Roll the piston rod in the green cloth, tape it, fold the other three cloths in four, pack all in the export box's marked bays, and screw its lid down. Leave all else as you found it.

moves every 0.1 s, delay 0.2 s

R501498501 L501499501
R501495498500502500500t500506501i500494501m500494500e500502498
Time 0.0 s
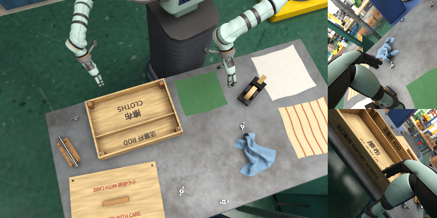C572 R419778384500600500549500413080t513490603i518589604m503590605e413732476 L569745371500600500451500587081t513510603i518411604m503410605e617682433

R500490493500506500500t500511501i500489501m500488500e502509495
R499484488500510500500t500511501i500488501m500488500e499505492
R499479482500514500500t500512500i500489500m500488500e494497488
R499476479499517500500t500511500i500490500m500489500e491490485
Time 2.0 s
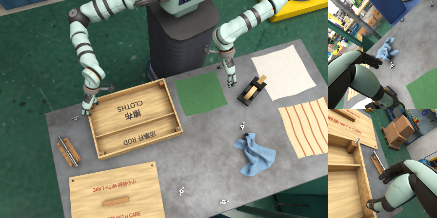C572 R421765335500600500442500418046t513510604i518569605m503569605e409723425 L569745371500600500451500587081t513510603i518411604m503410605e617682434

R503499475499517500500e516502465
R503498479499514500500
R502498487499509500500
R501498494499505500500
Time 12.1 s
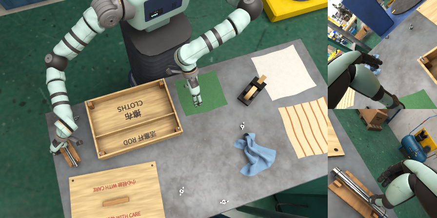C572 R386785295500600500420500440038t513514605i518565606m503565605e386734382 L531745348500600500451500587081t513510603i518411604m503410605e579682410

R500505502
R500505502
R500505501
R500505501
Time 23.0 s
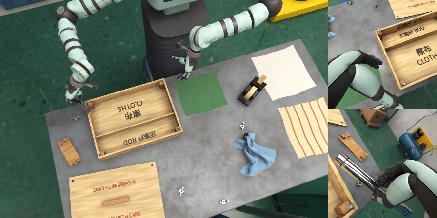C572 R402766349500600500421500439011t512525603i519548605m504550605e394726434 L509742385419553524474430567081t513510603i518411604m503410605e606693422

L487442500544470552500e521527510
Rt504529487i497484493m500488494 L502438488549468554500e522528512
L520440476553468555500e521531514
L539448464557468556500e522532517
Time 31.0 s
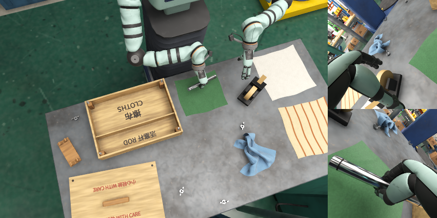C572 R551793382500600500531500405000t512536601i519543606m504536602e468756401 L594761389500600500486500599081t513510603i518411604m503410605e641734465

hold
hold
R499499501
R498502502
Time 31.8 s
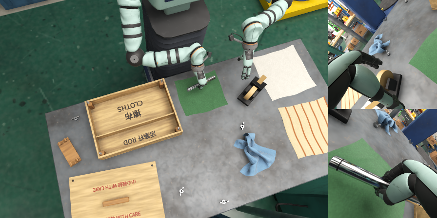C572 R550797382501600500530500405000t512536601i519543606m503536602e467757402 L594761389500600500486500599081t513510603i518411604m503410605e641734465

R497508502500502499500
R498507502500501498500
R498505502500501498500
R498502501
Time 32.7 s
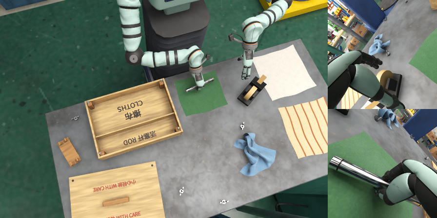C572 R549802383503600501527500404000t512536601i519543606m503536601e466759404 L594761389500600500486500599081t513510603i518411604m503410605e641734465

Rt500499500i500501500m500501500
Rt500499500m500501500
Rt500499500i500501499m500502500
Rt499498500i500501499m500503500
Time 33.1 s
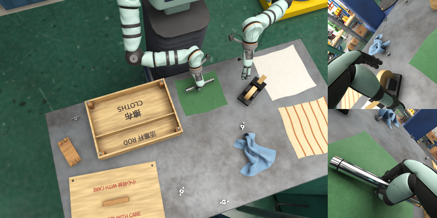C572 R549803383503600501527500404000t513534601i519546606m503537602e466759404 L594761389500600500486500599081t513510603i518411604m503410605e641734465

Rt499493501i500506499m499509501
Rt499486502i500514499m499518502
Rt500484502i499514499m500517501
Rt501484502i499508500m501516500
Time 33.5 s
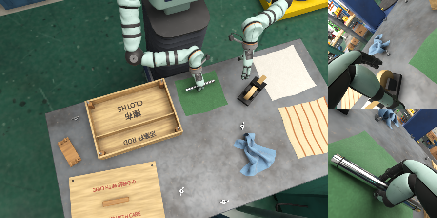C572 R549803383503600501527500404010t512527602i519551605m502548604e466759404 L594761389500600500486500599081t513510603i518411604m503410605e641734465

Rt501491501i499501500m502508500
Rt501501501i499497501m501501502
Rt500506500m500496501
Rt500508500
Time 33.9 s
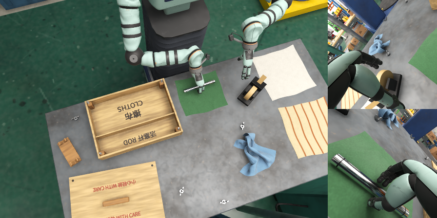C572 R549802383503600501527500404035t512513604i518558605m504562604e466759404 L594761389500600500486500599081t513510603i518411604m503410605e641734465

Rt500506500
Rm500499500
R499498500
R499498499
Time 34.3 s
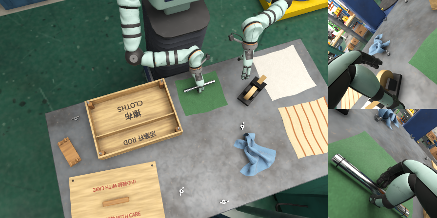C572 R549803383503600501527500404024t513520605i517557606m503557605e466759404 L594761389500600500486500599081t513510603i518411604m503410605e641734465

R500498498
R500498497t500502500
R500498496
R500499496
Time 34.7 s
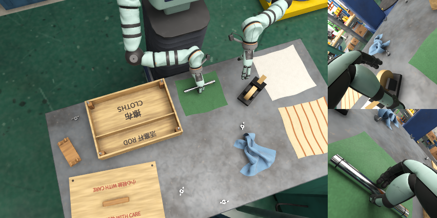C572 R549802382503600501527500404024t513520605i517557606m503557605e466758403 L594761389500600500486500599081t513510603i518411604m503410605e641734465

R501499497t500503499
R501498497500500500500
R500498496
R500498496
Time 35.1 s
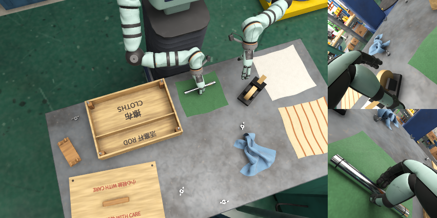C572 R550802380503600501527500404023t512521604i517557606m503557605e467758403 L594761389500600500486500599081t513510603i518411604m503410605e641734465

R500498498
R500498499
hold
Rt500499501
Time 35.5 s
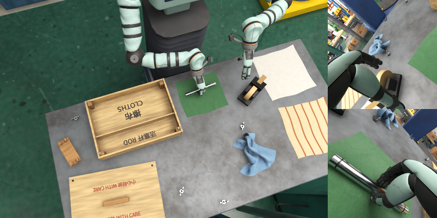C572 R550802379503600501527500404021t513523604i517557606m503557605e467757402 L594761389500600500486500599081t513510603i518411604m503410605e641734465

hold
hold
hold
R499496501t500495500i500505500m500504500 L496502502t500495501i500505501m500506500
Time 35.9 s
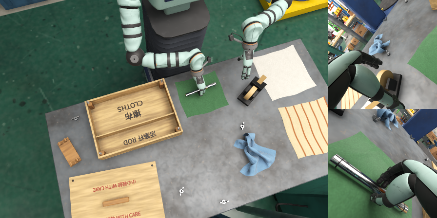C572 R550802379503600501527500404022t513522605i517557606m503557605e467757402 L594761389500600500486500599081t513510603i518411604m503410605e641734465

R499492501 L493506504500501500500t500489501i500511501m500511500
R499488501e501496495 L490510506i500512501m500512500
R499485501 L487513507500501500500t500487500i500512500m500512500
R499484500 L485514507500501500500t500488500i500511500m500512500
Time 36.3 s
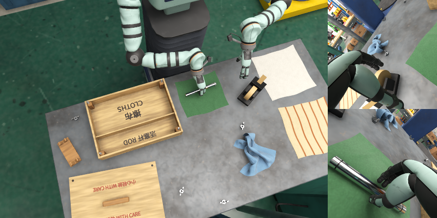C572 R550799379503600501527500404031t512518605i517561606m503561605e467757401 L592764390500600500487500599069t513502605i518421606m503420605e640736466

R499484500 L486514507500501500500t500488500i500511500m500512500
R496486502500499500500 L486515506500501500500t500488500i500511500m500512500
R493488503500498501500 L485515507500501500500i500504500m500502500
R489491504500496501500 L484513507t499500500i500502500m500501500
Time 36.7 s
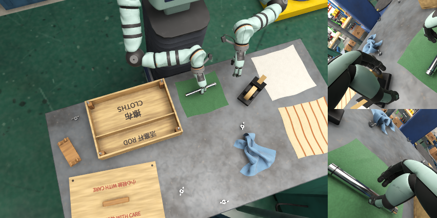C572 R549793379503600501528500404032t512517605i517562606m503561605e467756400 L585772393500600500488500599039t513487605i518435606m503435605e637742466

R485494505500495500500 L483513506500501500500t500498500i500502500m500503500
R482497506500494500500 L483513506t501491498i500509498m500506499
R480498506499494501500 L483513506t500499500i500503500m500502500
R480498507499493501500e478493498 L484512505t500494499i500505499m500502499
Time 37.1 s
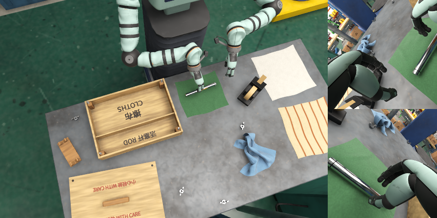C572 R544791381502600501534500406032t512517605i517562606m503561605e460755400 L579778395500600500489500599033t513484604i518438605m504437605e633747466

R480499507500493501500 L484513506t500503501i500497501m500500501
R480500507500493501500 L484513506
R481501507500493501500 L485514505
R484502506500494501500 L487515505t500501500
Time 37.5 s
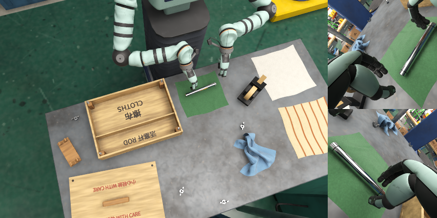C572 R535791383501600500544500410032t512517605i517562606m503561605e449752400 L572784397500600500489500599030t513482604i518440605m504438606e628752466

R487505505500496501500 L489516505
R491511504 L492518503
R496514504500499500500 L496520502
R499515503 L498521502
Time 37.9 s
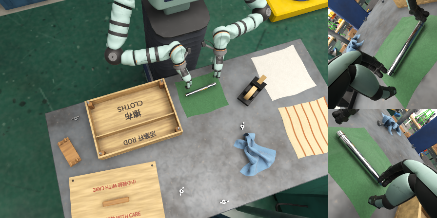C572 R529795385500600500550500413032t512517605i517562606m503561605e443752401 L567793399500600500489500599032t513483604i518439606m504439606e624757467

R499516503 L498519501
R499512503 L499514501
R499506502 L499508501
R500502501 L499503501
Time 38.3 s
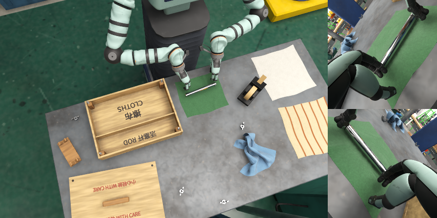C572 R529801386500600500550500413032t512517605i517562606m503561605e442754403 L567801399500600500489500599032t513483604i518439606m504439606e623759469

hold
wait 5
R500499501 L499498500
hold
hold
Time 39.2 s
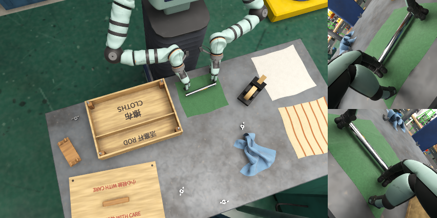C572 R529802386500600500550500413032t512517605i517562606m503561605e442754404 L566802399500600500489500599032t513483604i518439606m504439606e622760469

L500499501
hold
R500499501
L500500501
R500500501 L500501501
R500501501 L501502502
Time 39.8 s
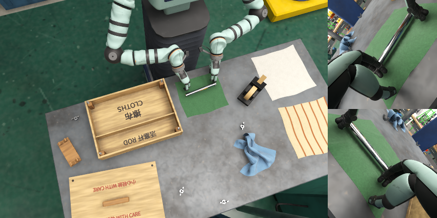C572 R529802386500600500550500413032t512517605i517562606m503561605e442754404 L566802399500600500489500599032t513483604i518439606m504439606e622760469

R500501501 L501502502
R500501501500499500500 L501502501
R500501501 L500501501
Lm500499500
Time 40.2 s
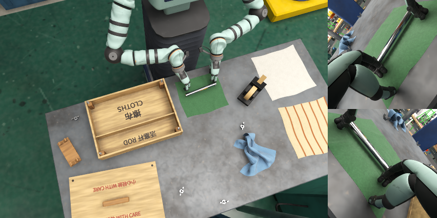C572 R529803386500600500551500414032t512517605i517562606m503561605e442755404 L567803399500600500489500599031t513483604i518439606m504439606e622760470

hold
L500500501
Lm500499500
Ri501500499
L500500501499500500500
R499500501498500499500t501500499 L500501501497500500500i500500499
R499500501496500498500e497500501 L500501501496499500500
L500501502497499500500
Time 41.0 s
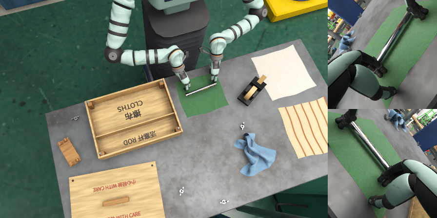C572 R529803386500600500551500414032t512517605i518562605m503561605e442755404 L567803399500600499489501599032t513483604i518438606m504438605e623760471

Ri499500501 L500502501498500500500
Li500500501
hold
Rt500501501i500497500m500497500 Lt500498501i500501501m500503500
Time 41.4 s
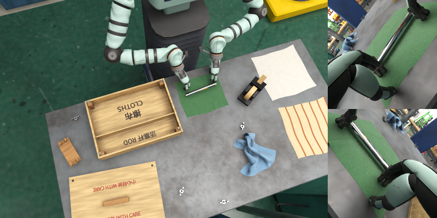C572 R529803386502600497551496414032t513517604i518562605m503561605e442754404 L567803399500600495489505599032t513483604i518438605m504438605e623760472

R501500499t500503501i500494500m500495500 L500502500t500496500i500505500m500505500
Ri500494500 L500502499i500506500m500505500
R501501498t500505500i500494500m500495500 L501502498t500495500i500506500m500505500
R501501497t501506500i500494500m500495500 L501502497i500506500m500505500e501498497
R501501497i500494500m500495500 Lt500495500i500506500m500505500
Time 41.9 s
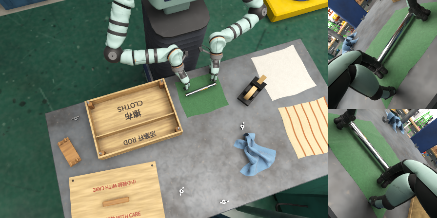C572 R529803386502600497551496414027t512517605i517557606m503557605e442754404 L567803399500600495489505599027t512482604i518443606m504442605e623760471

Rt501506500i500494500m500495500 L501502498t500495500i500506500m500505500
R501501498t500507500i500493500m500495500 L501502498t500494500i500506500m500505500
R501501497i500493500m500495500 L500502498t500494500i500507500m500505500
R501501497t500507500i500493500m500495500 L500502498t500494500i500507500m500506500
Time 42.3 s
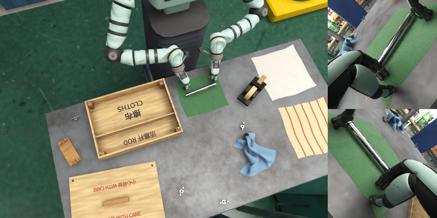C572 R530803386502600497551497414018t512520605i518550606m503551605e442754403 L567803398500600495489505599017t512479605i518449606m504448605e623759470

R501501497t500508500i500493499m500495500 L501502497t501494500i500507499m500506500
Rt500508499i500493498m500495500 L501502497t501493500i500507498m500506500
R501501498t500509499m500494500 Lt500493499i500506498m500506499
R501501498t500509499m500494500 L500502498t500493500m500506500
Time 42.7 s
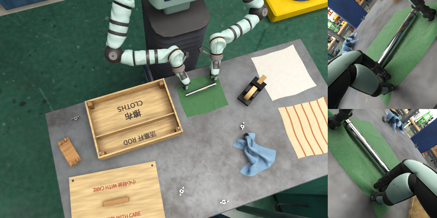C572 R530803385502600497551497414004t512526605i518541605m503545606e443754403 L567803397500600495489505599003t512473605i518458605m504456606e623759470

Rm500494499 Lt500493500m500505500
Rt501509499
Rt501507499m500498499 Lt501491499
Rt502518494i499490496m501494497 Lt501491498i500499500
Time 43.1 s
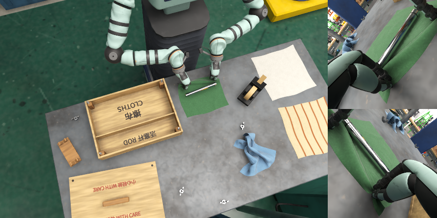C572 R530803384502600497551496414000t512529606i518540605m503540606e443754403 L567803397500600495489505599000t512469606i518460605m504461606e623759469

Rt504530485i497482490m502490494 Lt502482493i499507497m500505497
Rt506539478i495477486m502487492 Lt504471486i497516492m501509494
Rt505537479i494480488 Lt505464479i496522488m502512492
Ri495480487 Lt505467480
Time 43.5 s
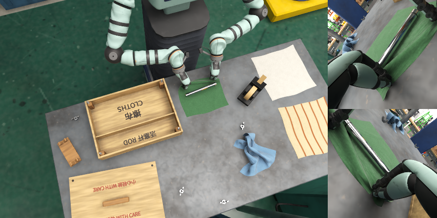C572 R530803384502600497551496414000t512532605i519538604m503540606e443754403 L567803397500600495489505599000t512464605i519459605m503462606e623759469

Ri495479487 Li496520488
Lt506471482
hold
hold
hold
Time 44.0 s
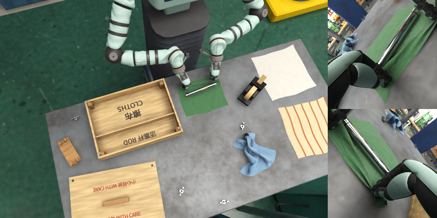C572 R530803384502600497551496414000t511533605i518538604m503540606e443754403 L567804397500600495489505599000t512456602i518461604m503464604e623760470

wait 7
L500495501501500500500
L500490501502500500500i496521488
L500487500503500500500
L499487500503500500500
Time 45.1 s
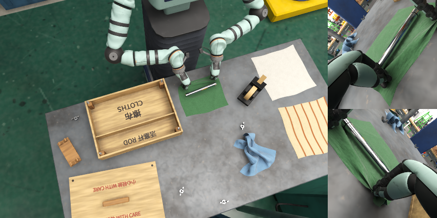C572 R530803384502600497551496414000t511533605i518538604m503540606e443754403 L567802397500600496489504599000t512455602i518460605m503465604e623759469

L499492501t506475484m501505497
hold
Lt502508503i500497501m499490504
hold
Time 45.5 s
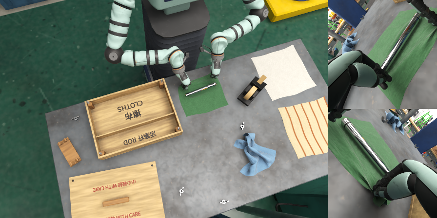C572 R530803384502600497551496414000t511533605i518538604m503540606e443754403 L567799397500600499489501599000t511455602i518461604m504468602e623759468

hold
Lt500505501i500502500m499492504
Lt500503500i500504499m499493504
Lt499505500i500502499m499492504
Lt499508501i500499500m498490505
